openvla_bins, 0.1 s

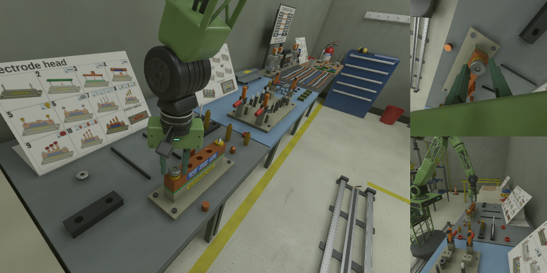R -76 85 477, -12 83 55, -98 -2 -18, 38. Base. Camera 446, 12 -83 -55

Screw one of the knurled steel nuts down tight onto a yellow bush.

128 128 128 132 103 111 94 128 128 128
